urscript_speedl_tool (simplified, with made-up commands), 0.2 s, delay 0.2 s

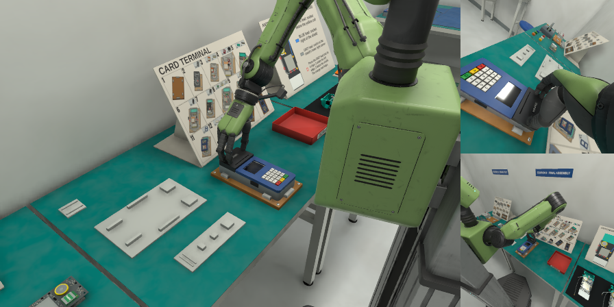R 16 558 809, -1 100 2, -62 1 -79, 52, tips 15 13 125, 24 80 125, 6 80 125, -10 40 66. Base. Camera 1443, 0 57 82, 100 0 0

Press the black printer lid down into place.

speedl(in_tool([-0.002, -0.002, -0.023, 0.00, 0.00, 0.00]), a=5)
rq_move(116)
set_thumb([0.000, 0.000, 0.000])
set_index([0.000, 0.000, 0.000])
set_middle([0.000, 0.000, 0.000])
set_ring([0.000, 0.000, 0.000])
set_base([0.000, 0.000, 0.00])
